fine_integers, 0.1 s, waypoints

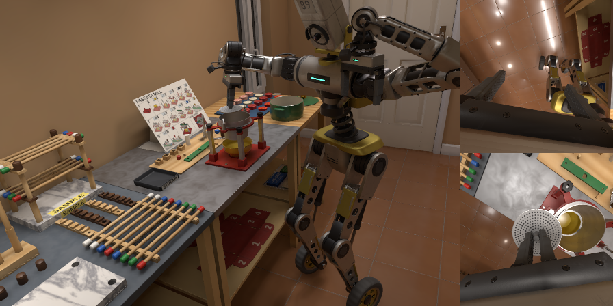R 379 -214 293, 16 -4 -99, -30 -95 -1, 13. L 241 299 391, 0 0 -100, -8 -100 0, 110. Base. Camera 1049 955 709, -44 -79 -43, -85 52 -10
37880,-21420,29258,30755,-4692,2637,1304,24064,29876,39057,31390,-1204,-62,11000,0,0,0

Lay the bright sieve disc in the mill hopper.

37896,-21315,29266,30734,-4749,2611,0,23968,29945,39038,31384,-1202,-35,11000,-1,0,-1925
